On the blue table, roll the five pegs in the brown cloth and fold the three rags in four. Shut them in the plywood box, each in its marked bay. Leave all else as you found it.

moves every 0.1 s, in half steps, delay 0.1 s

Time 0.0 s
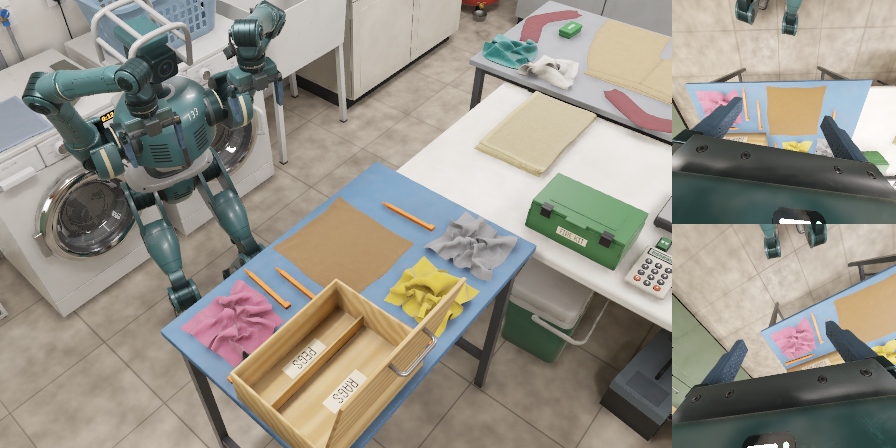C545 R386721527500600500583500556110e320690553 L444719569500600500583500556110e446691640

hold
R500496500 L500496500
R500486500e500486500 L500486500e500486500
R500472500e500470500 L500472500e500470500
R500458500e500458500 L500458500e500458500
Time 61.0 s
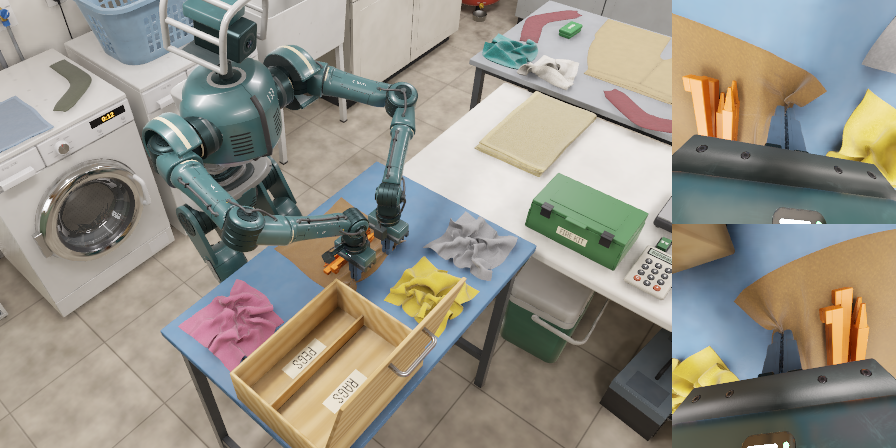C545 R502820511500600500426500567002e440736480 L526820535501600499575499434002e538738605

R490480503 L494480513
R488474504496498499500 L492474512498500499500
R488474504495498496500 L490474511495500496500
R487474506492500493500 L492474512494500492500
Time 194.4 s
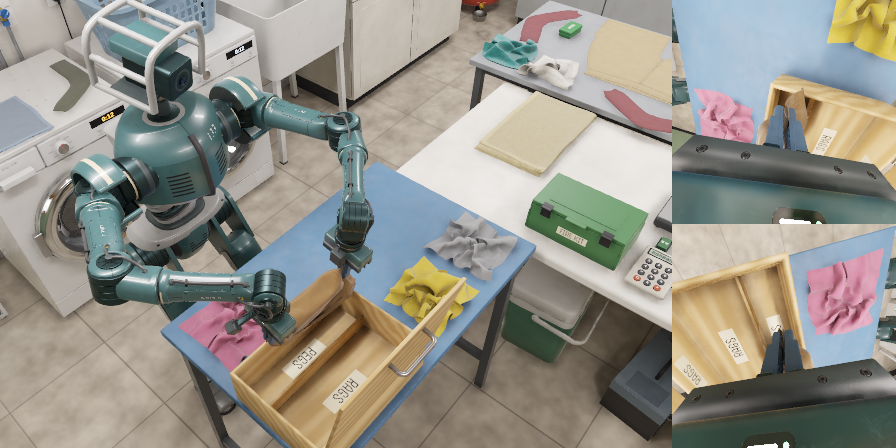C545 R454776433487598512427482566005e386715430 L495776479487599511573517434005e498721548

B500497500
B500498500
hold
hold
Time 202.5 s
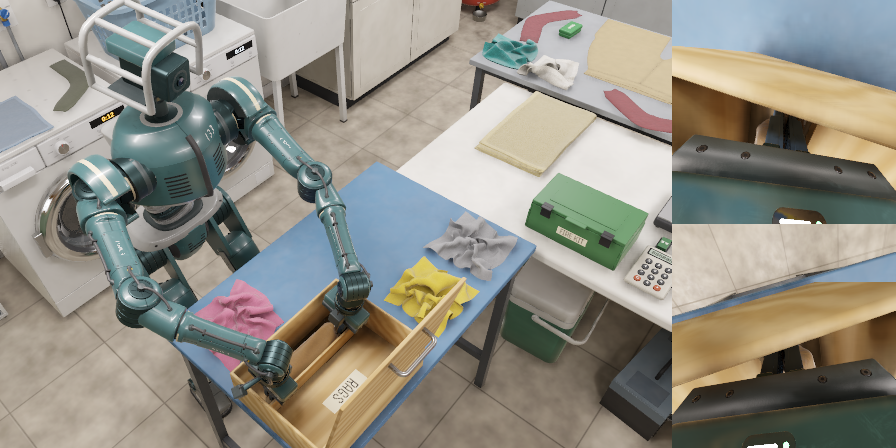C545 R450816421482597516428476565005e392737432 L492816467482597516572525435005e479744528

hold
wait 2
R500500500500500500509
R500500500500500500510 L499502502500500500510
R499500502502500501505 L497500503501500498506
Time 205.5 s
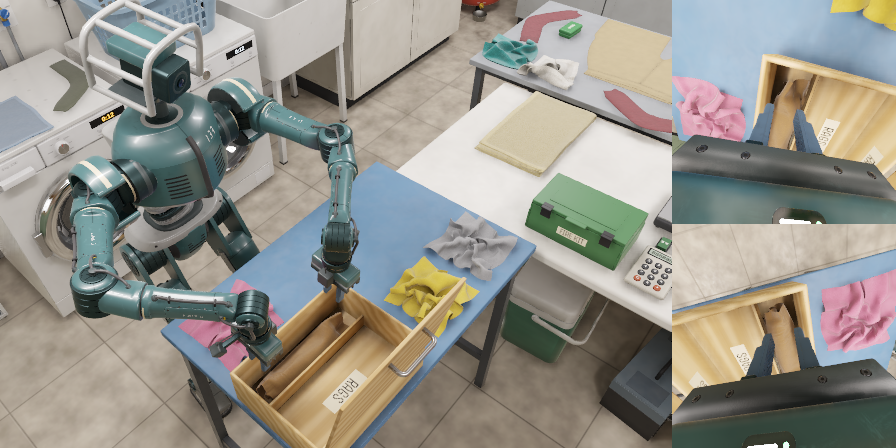C545 R448783423492599507426489566029e378719425 L489783469492599508574511434029e493724540

R503496499e502488501 L500498500e499496502
R500484500e502476501 L500484500e502484501
R500466500e500462500 L500466500e500466500
R500454500e498454499 L500452500e500454500
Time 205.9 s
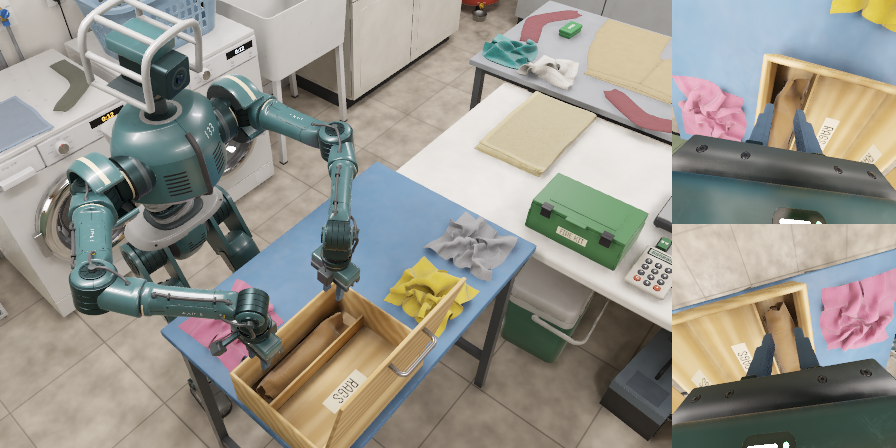C545 R448781423492599507426489566029e378716425 L489781469492599508574511434029e493723540

R500446500e500448500 L500446500e500448500
R500448500e500450500 L500448500e500450500
R500460500e500456500 L500460500e500458500
R500476500e500472500 L500476500e499474502
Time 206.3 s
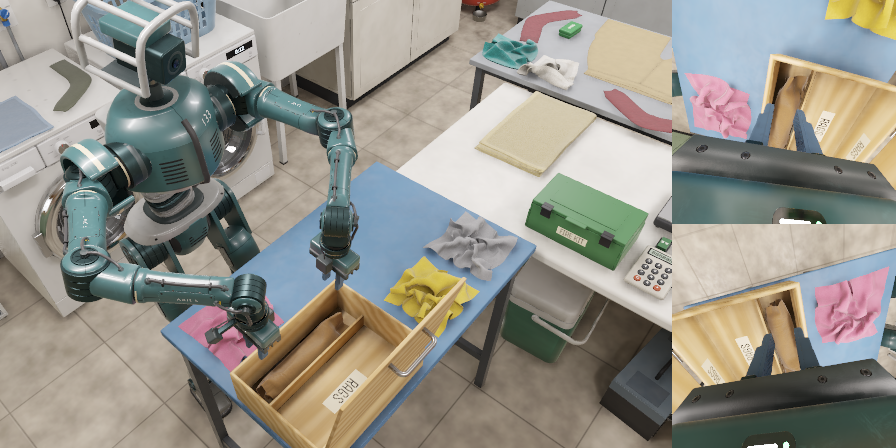C545 R448770423492599507426489566029e378706425 L489770469492599507574511434029e493713540

hold
R500500500
hold
hold
hold
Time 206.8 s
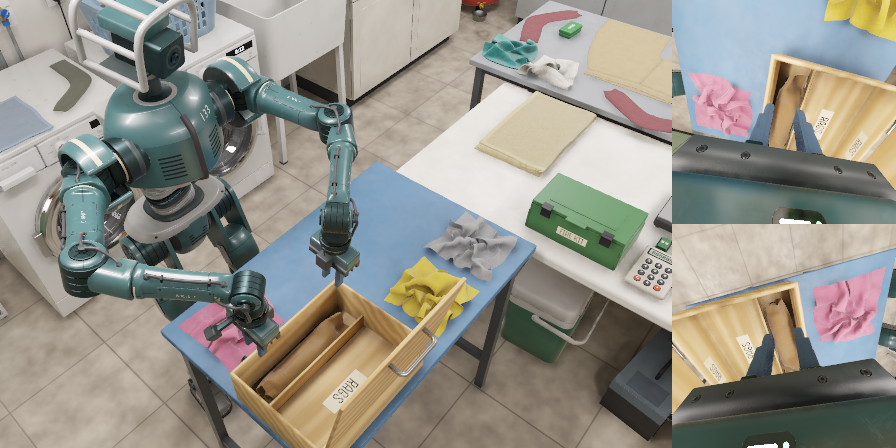C545 R448769423492599507426489566029e378703425 L489769469492599508574511434029e493710540

R491504508 L488504504498500499500
R479508518499500497500 L473510510
R461516533497500497500 L452516522497500497500
R447522543496500494500 L433522530496500494500
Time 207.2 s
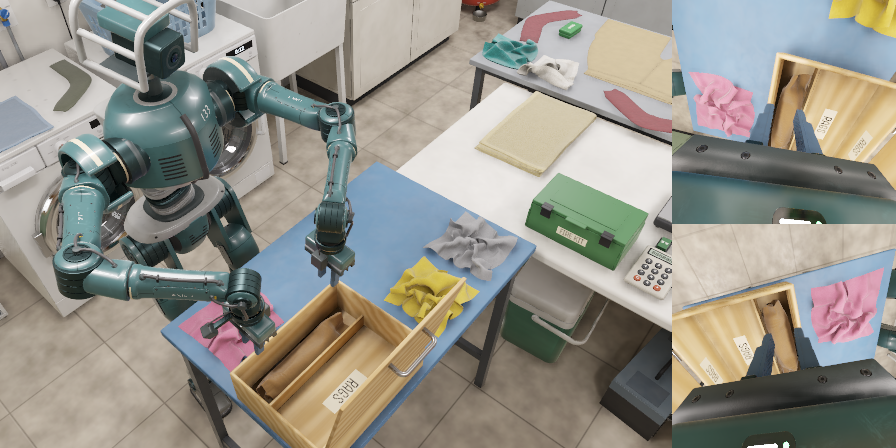C545 R445770426493600506426490566029e376703425 L486770471493600507574510434029e494710542

R438528551496500494500 L421526534496500494500e513502519
R434530556496500494500 L416528535495500496500e509504511
R434530558495500496500 L416528535495500496500e506504508
R434530558495500496500 L416530537495500496500
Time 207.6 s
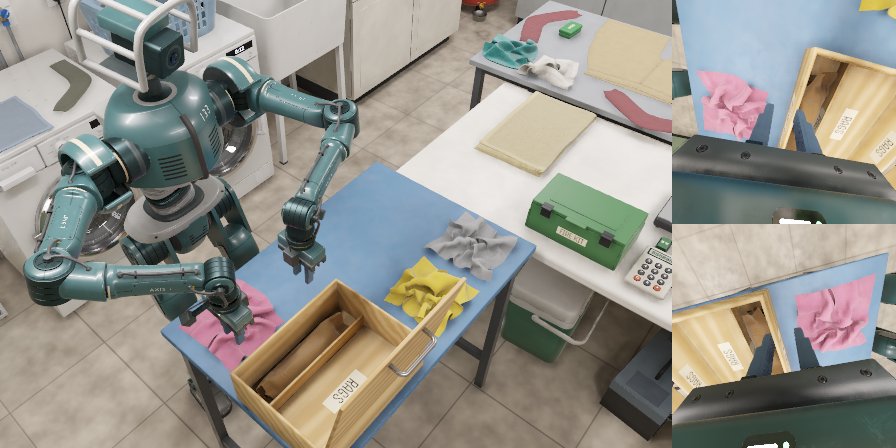C545 R432775436497600503425496566029e363704422 L469775477497600503575504434029e496711546

R435532554497500497500 L418534537497500497500
R435538554499500497500e456508500 L420538536497500497500
R438546551499500497500 L424546536
R441554550 L430552537
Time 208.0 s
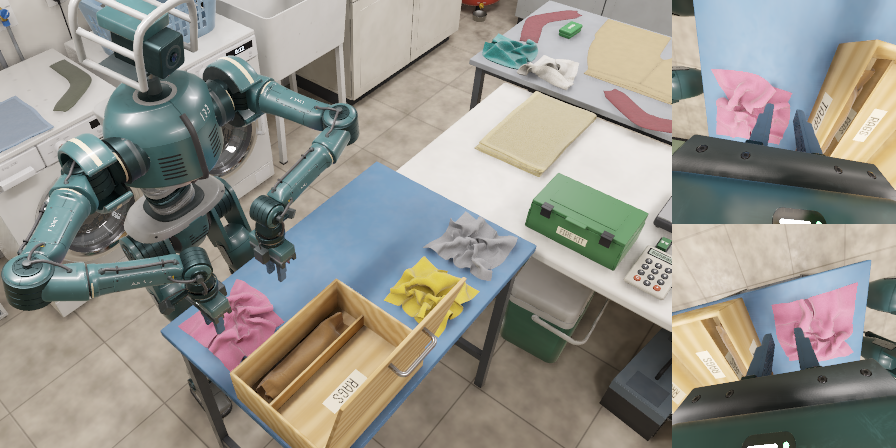C545 R419783447500600500425500567029e352706421 L452783485500600500575500434029e496714545

R441558548 L433556536
R441558548 L433558536
R441560548 L432560538e477536475
R441560548 L432558538e475534475
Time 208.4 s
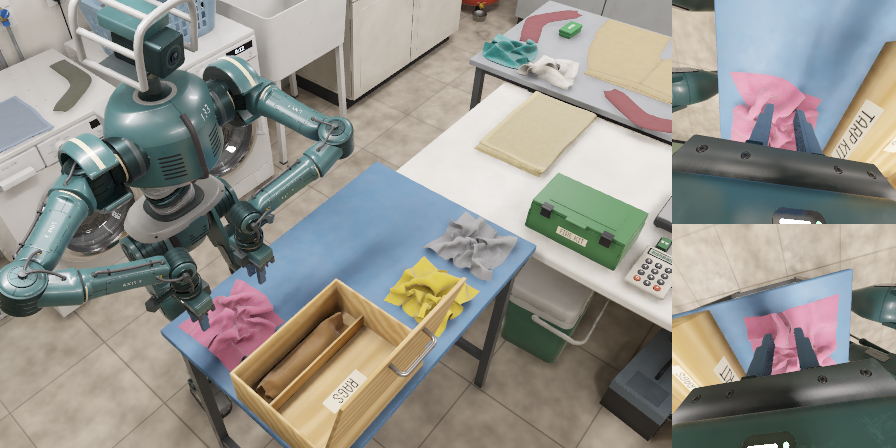C545 R406795457501600500425501566029e346712422 L438795493500600500575500434029e493721541

R442558546 L435558537
R447552543 L438552532
R459540533 L453540526
R476526521 L471526517
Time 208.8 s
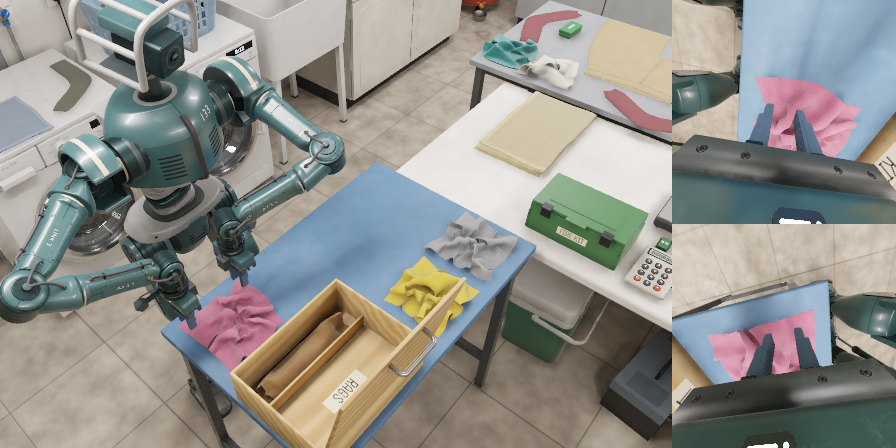C545 R395806466501600500425501566029e343719422 L425806500500600500575500433029e488729536

R488514511 L487514508
hold
hold
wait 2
R499504502 L501504504500494500500
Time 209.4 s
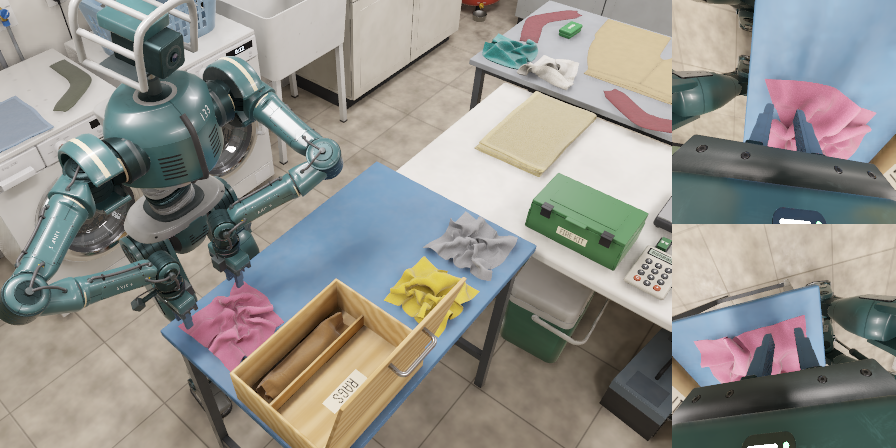C545 R393809468501600500425501566029e342721423 L422809501500600500575500433029e485732535

R498510506 L501510509500486500500
R497520509e517508499 L502520518500478500500
R494524511501500503500 L504524520500472500500
R494526513 L503526522500470500500
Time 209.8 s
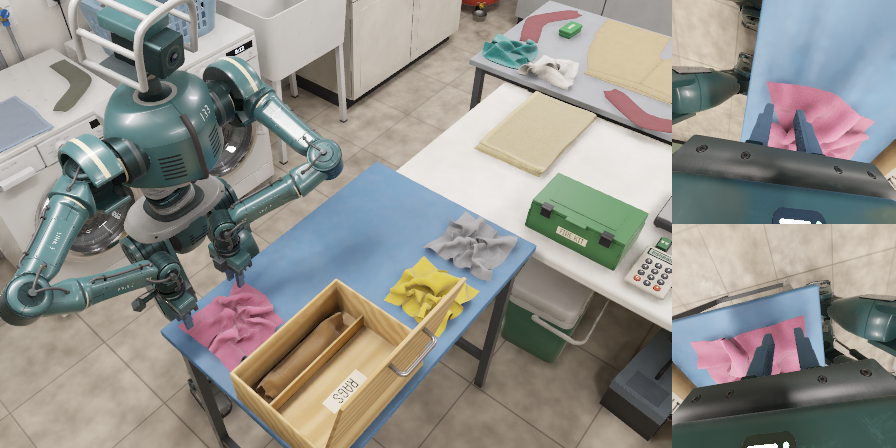C545 R392811469501600500425501566029e343722423 L422811503500600500580500440029e486734536

R494524513e505524504 L503524522502472501500
R495522509e498526506 L503522516502480501500
R499518504e496522505 L502518507500490500500
R500516500 L502516501
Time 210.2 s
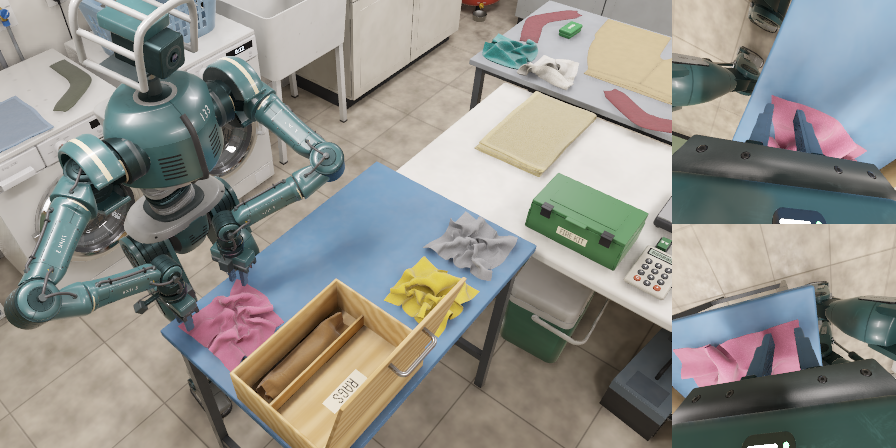C545 R391816472500600500425499566029e345726423 L423816507500600500590500457029e487739540

R500512500 L500514500500498500500
R500510500 L500510500
R500508500 L500506500
L500504500
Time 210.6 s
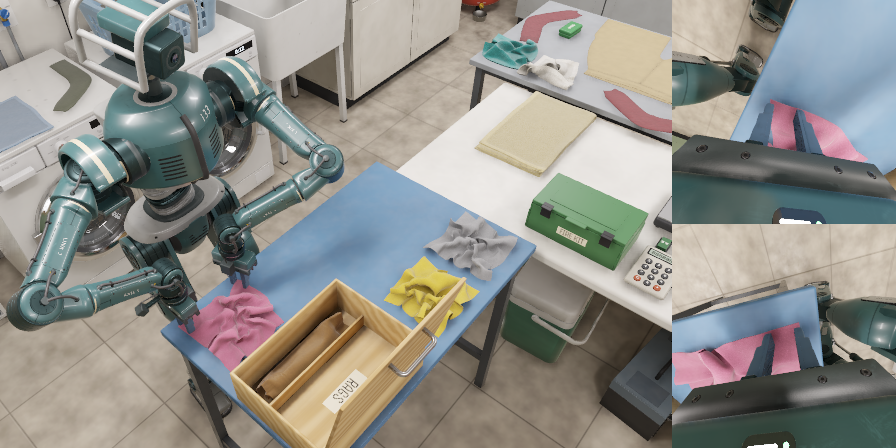C545 R391818472500600500425500566029e345729424 L423819507500600500591500459029e486740540

hold
hold
hold
R500502500
L500502500
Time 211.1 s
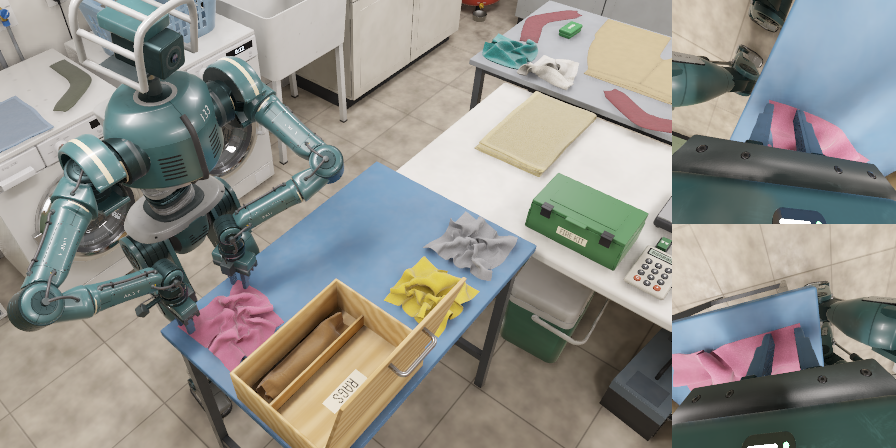C545 R391819472500600500425500566029e345729424 L423819508500600500591500458029e486741540

R500504500 L500506500
R500506500 L500508500
R500506500 L500506500
hold
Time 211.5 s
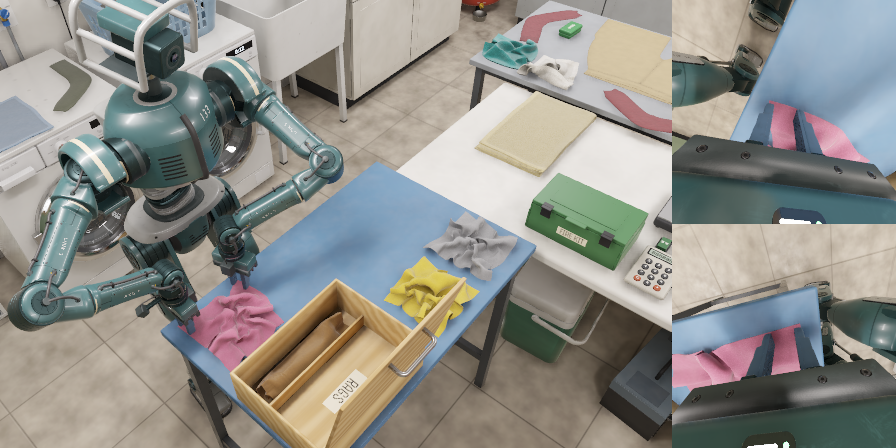C545 R391819472500600500425500566029e345729424 L423820507500600500591500458029e486741540

R500506500500502500494 L502508501500500500495
R503506499 L503506499
R503506497500500500495 L505506498500500500490
R504504495 L507506498
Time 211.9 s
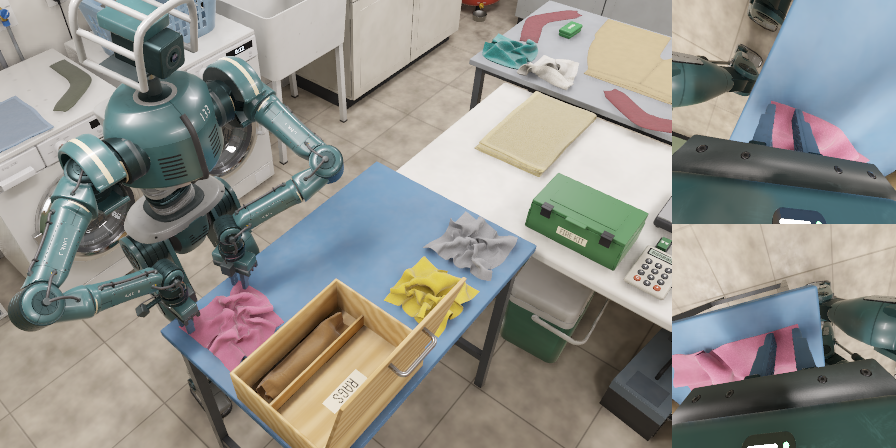C545 R391819472500600500426500567020e345729424 L423820507500600500591500458020e486741540

R504504495502500501493 L507504498502500501495
R504504493 L510504497
R504504493499500502496 L508506496500500500495
R504506493 L510506497
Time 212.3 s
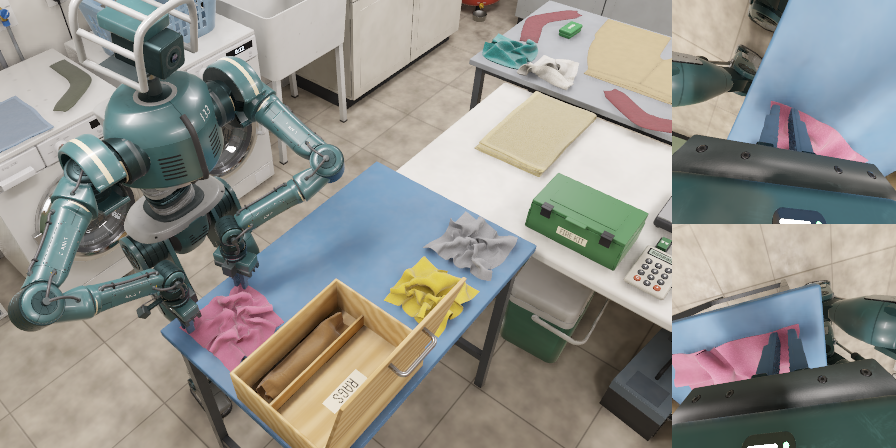C545 R392819471500600500426500567009e346729424 L424820507500600500591500458009e487741541

R504504495500500500495 L507506498500500500495
R504504493 L510506497
R504506495
hold
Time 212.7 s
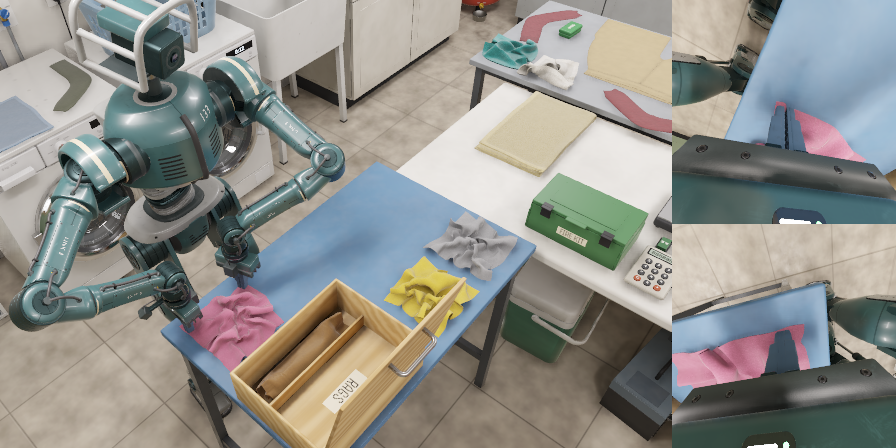C545 R393819470500600500426500567000e346729424 L425820506500600500591500458002e487740541

L504504499
hold
R499504497 L504506499
hold
hold
R501506498
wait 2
R501500498
R501498498
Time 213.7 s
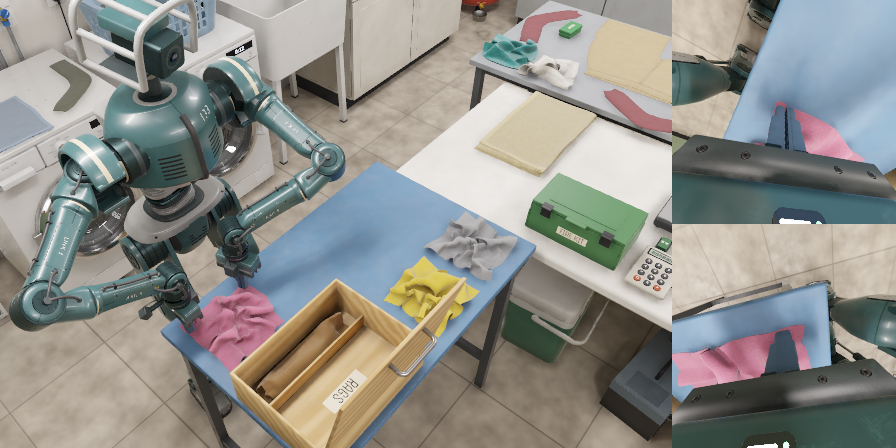C545 R393819470500600500426500567000e346729424 L426820506500600500591500458002e487740542

R501496498
R498490499500500500509
R500488500
R501492498498500499518
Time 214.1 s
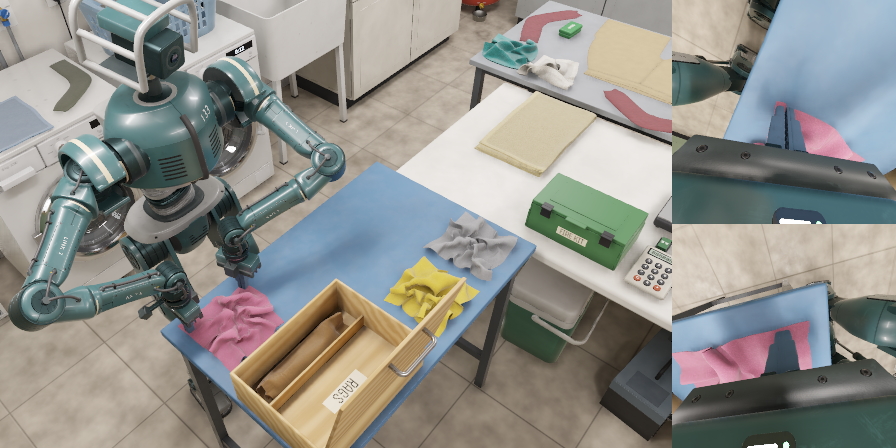C545 R393818470500600500426500567002e346728423 L426820506500600500591500458002e487740542

R503496499
R502498501500500500517
R502498501
R501498498500500500513
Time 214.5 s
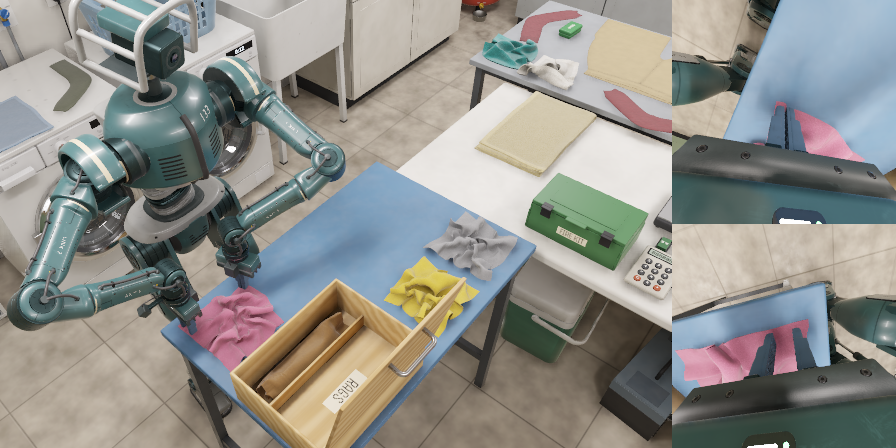C545 R393817470500600500426500567029e346728423 L426820506500600500591500458002e487740542

R501498498
hold
R502498501
hold
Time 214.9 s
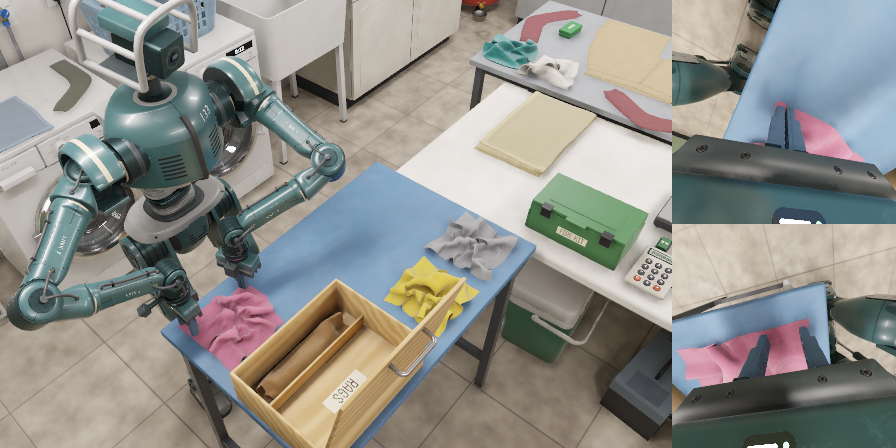C545 R393817470500600499426500567042e345727423 L426820506500600500591500458002e487740542

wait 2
R499502502
R497502503
R496504505
R496504505502500501500
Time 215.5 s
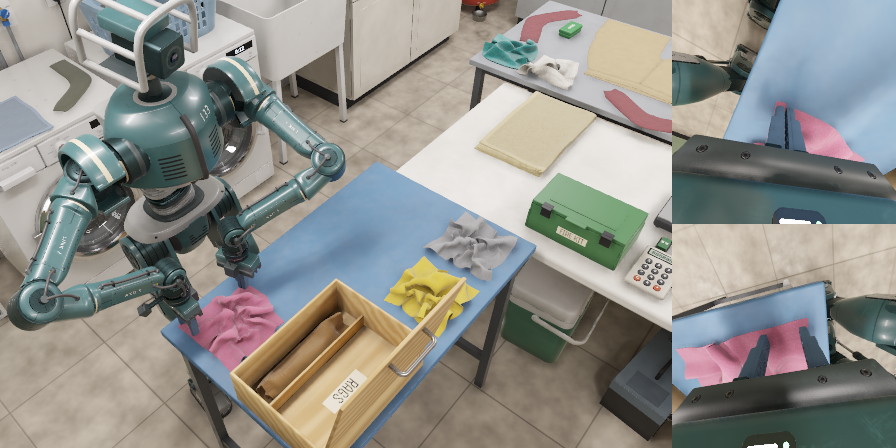C545 R393817470500600500426500567042e346728423 L426820506500600500591500458002e487740542

R496504505
R497506503
R497508501
R500510500
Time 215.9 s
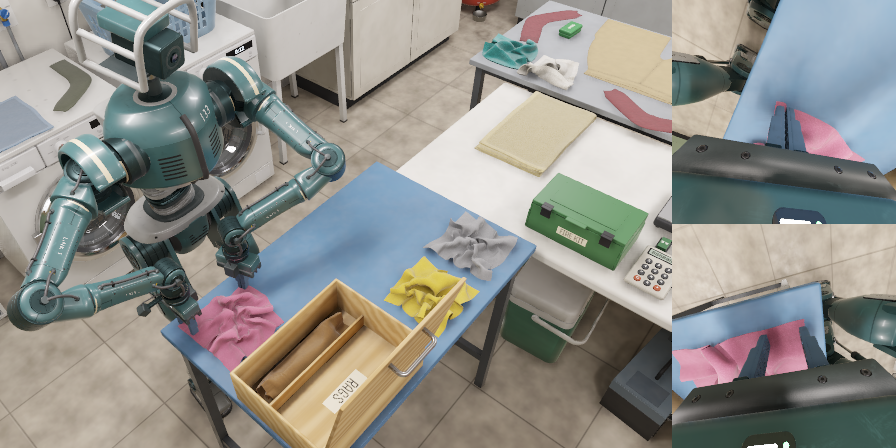C545 R393817471500600500426500567042e345728424 L426820506500600500591500458002e487740542

R500510500
hold
R501504498
hold
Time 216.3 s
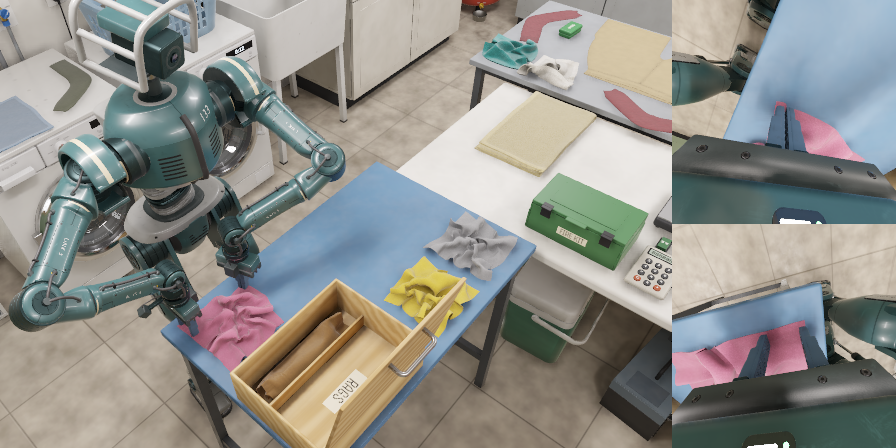C545 R392819471500600500426500567042e346729424 L426820506500600500591500458002e487740542

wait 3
R500504500
hold
R500504500
R500506500
hold
R501506498500500500495
hold
